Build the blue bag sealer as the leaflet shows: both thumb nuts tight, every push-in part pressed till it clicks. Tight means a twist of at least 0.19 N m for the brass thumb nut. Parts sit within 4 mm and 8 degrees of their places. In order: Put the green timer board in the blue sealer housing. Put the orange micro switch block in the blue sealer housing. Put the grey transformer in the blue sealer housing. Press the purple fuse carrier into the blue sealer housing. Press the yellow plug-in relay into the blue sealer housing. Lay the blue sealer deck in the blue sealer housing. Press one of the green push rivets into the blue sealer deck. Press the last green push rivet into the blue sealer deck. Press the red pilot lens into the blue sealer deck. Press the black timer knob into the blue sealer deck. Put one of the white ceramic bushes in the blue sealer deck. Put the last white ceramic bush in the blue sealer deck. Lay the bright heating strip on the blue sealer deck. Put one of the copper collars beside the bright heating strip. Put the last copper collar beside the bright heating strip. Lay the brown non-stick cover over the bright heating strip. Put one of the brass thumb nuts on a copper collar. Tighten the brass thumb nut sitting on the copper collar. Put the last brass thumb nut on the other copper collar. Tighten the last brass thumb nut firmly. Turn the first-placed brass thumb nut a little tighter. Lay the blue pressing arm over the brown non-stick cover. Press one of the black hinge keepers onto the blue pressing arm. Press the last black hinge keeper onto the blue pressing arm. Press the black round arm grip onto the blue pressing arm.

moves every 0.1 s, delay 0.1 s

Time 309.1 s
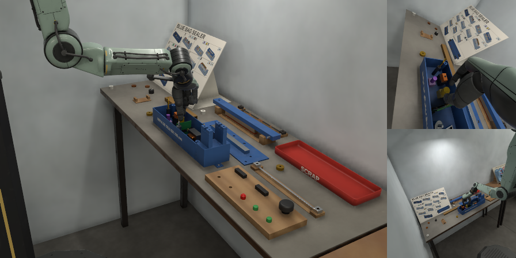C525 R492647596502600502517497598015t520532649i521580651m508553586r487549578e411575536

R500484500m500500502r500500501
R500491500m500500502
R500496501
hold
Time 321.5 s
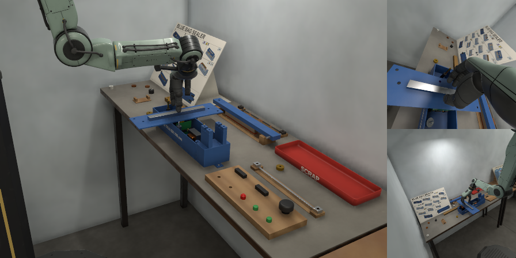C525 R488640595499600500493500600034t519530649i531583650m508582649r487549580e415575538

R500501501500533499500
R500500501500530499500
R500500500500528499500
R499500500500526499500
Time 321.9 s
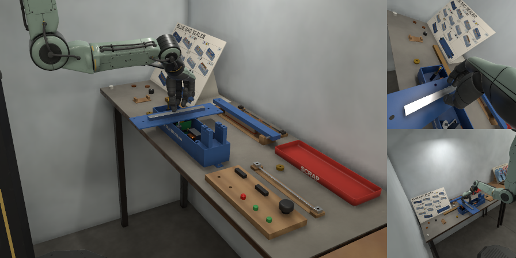C525 R488640595498600500543501590034t519530649i531583650m508582649r487549580e401576533

R499500500500525499500
R500500500500523499500
R500500500500522499500
R500500500499522500500
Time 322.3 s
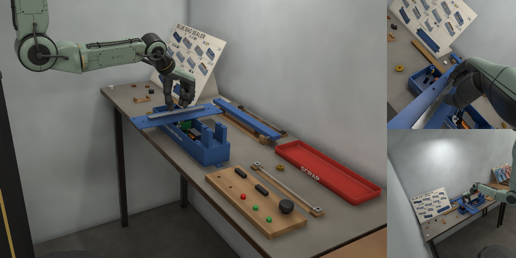C525 R488640595499600500574501567034t519530649i531583650m508582649r487549580e395576530

R500500501499523500500
R500500501500523500500
R500501500500522500500
R500500500500522500500
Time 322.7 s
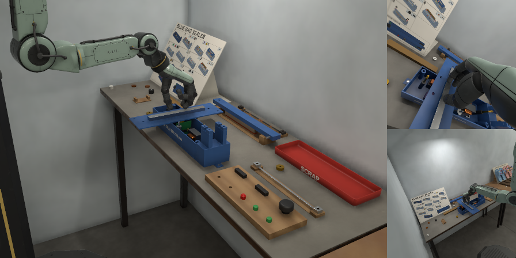C525 R488640595499600500593501538034t519530649i531583650m508582649r487549580e394576528

R500500501500524499500
R500500501499526500500
R500500500499527500500
R500500500499528500500
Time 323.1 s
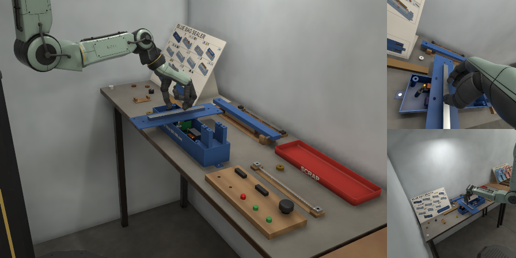C525 R488640595499600500600501501034t519530649i531583650m508582649r487549580e397576530

R500501500499532501500
R500500501500537501500
R500500501500539501500
R500500501499542501500
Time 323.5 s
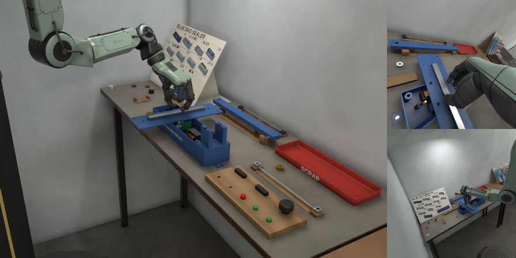C525 R488640595500600501588500453034t519530649i531583650m508582649r487549580e405576539

R500500500499542501500
R500500501499527501500
R500500500499510502500
hold
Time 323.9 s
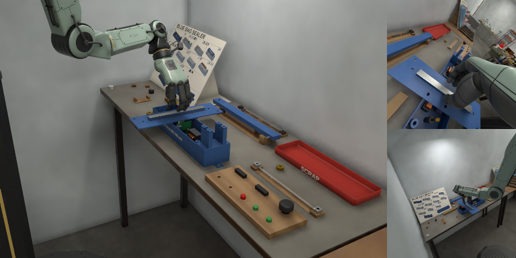C525 R488640596501600500551500414034t519530649i531583650m508582649r487549580e415573552

hold
hold
hold
hold
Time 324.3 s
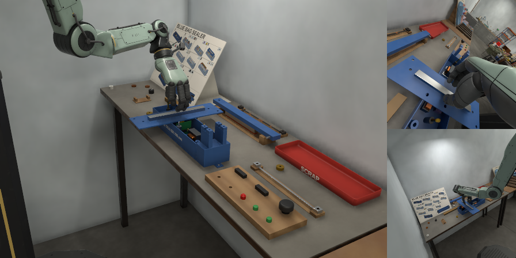C525 R488640595499600500550500413034t519530649i531583650m508582649r487549580e416573553

hold
R499509501500501500500
R499516501501502499500t500503500i500499500m500499500
R499514501t500507500i500495500m500495500
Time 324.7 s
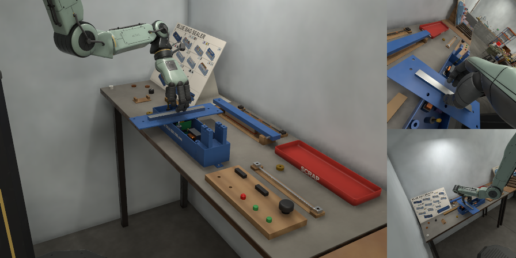C525 R488642595499600500549500413034t519530649i531583650m508582649r487549580e417572554

R500508501t500510500i500492500m500492500
R500504500t500511500i500490500m500490500
Rt501505500i499489500m500490500
Rt501506499i499500500m500501500
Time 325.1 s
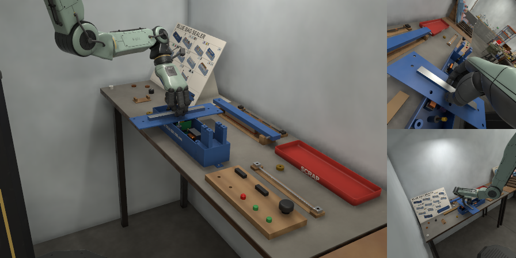C525 R488646596500600501548501412020t519537649i531576650m508576650r487549580e417572554

Ri499498499m500498499
Rt501512496i499497498m499497498r500500497
Rt502517495i499492498m499492497r500500496
Rt502517494i499491497m499491496
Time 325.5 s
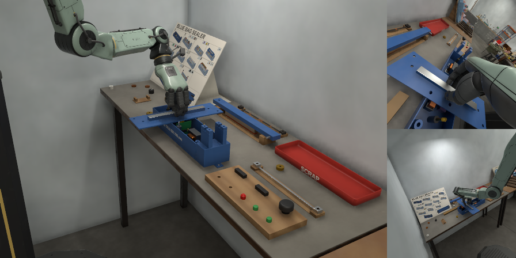C525 R488646596500600501548501412017t519539649i531575650m508575650r487549579e417572554

Rr500500497
Rm500492497r500500497
Rr500500497
R500500500r500500497
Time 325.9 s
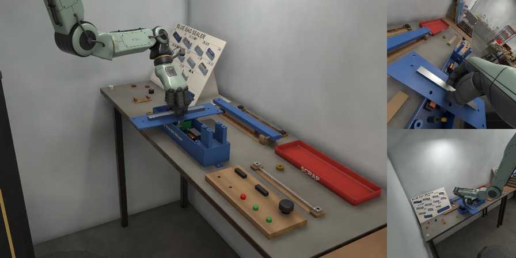C525 R488646596500600501548501412015t519540648i531574650m508574650r487549575e417572554

R500492500r500501497
R500484499500498500500
R501479498500492500500r500501497
R501479496499486500500
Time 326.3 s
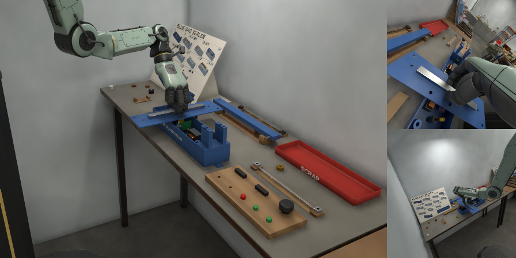C525 R488643596500600501549501413015t519540648i531574650m508574650r487550571e416573553

R502483495499484499500r500501497
R503489496500483499500
R503492496500482500500
R502492496500482500500
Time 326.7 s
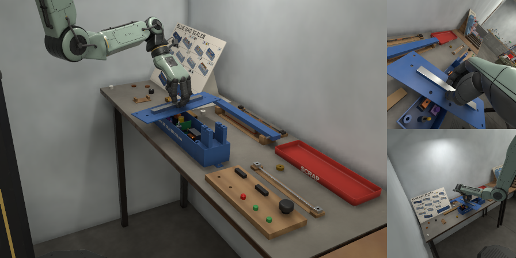C525 R489636594500600500568500427015t519540648i531574650m508574650r487551568e411574546

R502491495500483499500
R502491495500483499500
R502491496500483499500
R502492496500483499500
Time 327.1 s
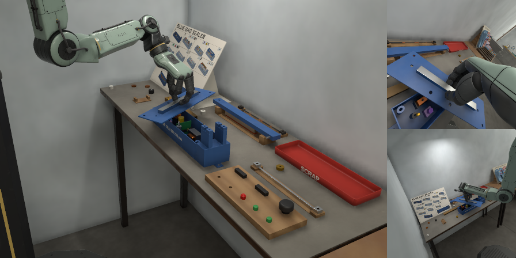C525 R490633592500600500585500448015t519540648i531574650m508574650r487551568e406576539

R502492496500482499500
R502492496500482499500
R502492496500483500500
R502492495500483500500
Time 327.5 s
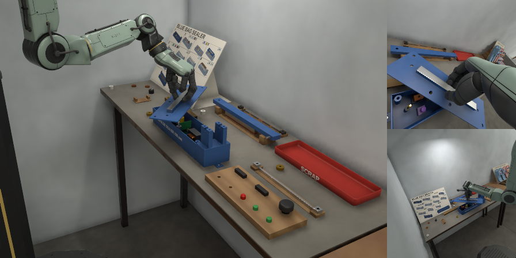C525 R491630590501600499596499474015t519540648i531574650m508574650r487551568e400576533

R503492495501483499500
R502493495501483499500
R502494496500482499500
R502496496500482500500
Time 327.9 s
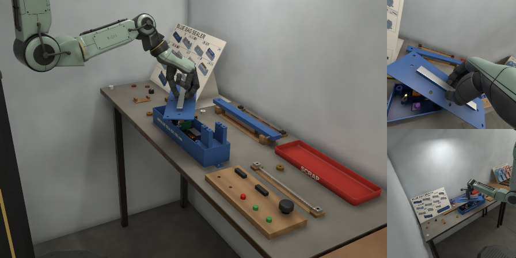C525 R492627588501600500600499500015t519540648i531574650m508574650r487551568e395576529

R502497496500483500500
R503498495500483499500
R503498495500483499500t501516495r500501500
R502500495501483500500
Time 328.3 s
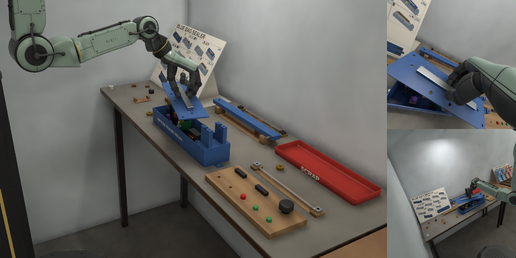C525 R493626587501600500596499527015t519540648i531574650m508574650r487551568e392575528

R501510496501485499500
R501518497500489499500
R501513498500494500500
hold
